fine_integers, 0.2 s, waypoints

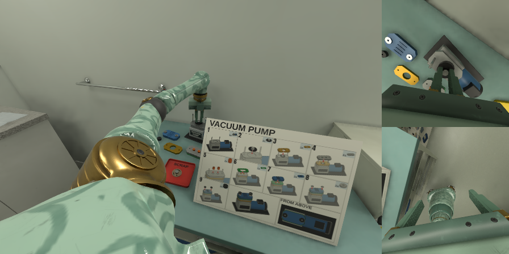R 448 -157 1022, 0 0 -100, 0 -100 0, 110. L 418 681 962, -1 1 -100, 93 -36 -1, 15. Base. Head 67 33. Camera 117 82 1354, 33 77 -55, 92 -39 0
44819,-15730,102231,31401,1,-45,11000,41788,68089,96162,-25836,-17672,-10,1472,0,0,0,11693,5797

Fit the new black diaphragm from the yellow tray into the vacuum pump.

44827,-15736,102196,31399,0,-52,11000,41827,68093,95917,-25831,-17680,-67,1203,-3,5,0,11689,5798
